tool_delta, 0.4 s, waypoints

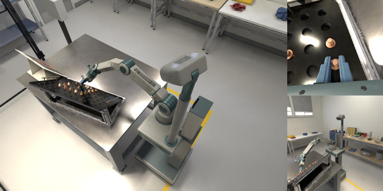R -556 1188 1005, -75 65 -13, 46 65 60, 15. Base. Camera 1284, -1 81 59, 100 1 0

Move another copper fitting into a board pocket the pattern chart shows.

R499500500500501499526 B500500500
